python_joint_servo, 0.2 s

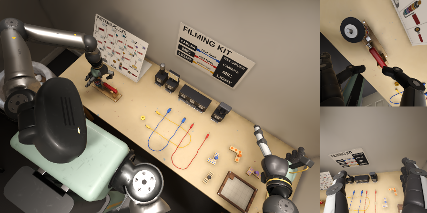R joints 87 133 -58 128 -42 20 -154, 399 -536 600, 92 9 -39, 2 -98 -20, 126, tips 0 -75 145, 23 74 147, 0 74 147, -23 74 147. L joints 99 58 -118 116 -69 -5 -77, 440 308 176, 0 0 -100, 73 -68 0, 35, tips 0 27 129, 23 -98 133, 0 -25 131, -23 -100 131. Torso joints 857. Base. Camera 64 -264 1217, 36 17 -92, 52 -86 4
right.servo_j([1.523, 2.313, -1.010, 2.234, -0.726, 0.345, -2.692])
right.gripper.move(0.126)
right.move_thumb(0.000, -0.075, 0.145)
right.move_index(0.023, 0.074, 0.147)
right.move_middle(0.000, 0.074, 0.147)
right.move_ring(-0.023, 0.074, 0.147)
left.servo_j([1.721, 1.011, -2.062, 2.016, -1.208, -0.080, -1.349])
left.gripper.move(0.035)
left.move_thumb(0.000, 0.027, 0.129)
left.move_index(0.023, -0.098, 0.133)
left.move_middle(0.000, -0.025, 0.131)
left.move_ring(-0.023, -0.100, 0.131)
torso.move(0.857)
base.move(0.000, 0.000, 0.000)

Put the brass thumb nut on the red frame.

right.servo_j([1.526, 2.317, -1.018, 2.237, -0.723, 0.344, -2.696])
left.servo_j([1.626, 0.868, -2.026, 2.028, -1.182, -0.144, -0.960])
left.gripper.move(0.039)
left.move_thumb(0.000, 0.029, 0.129)
left.move_index(0.023, -0.102, 0.129)
left.move_middle(0.000, -0.028, 0.131)
left.move_ring(-0.023, -0.102, 0.129)
torso.move(0.859)
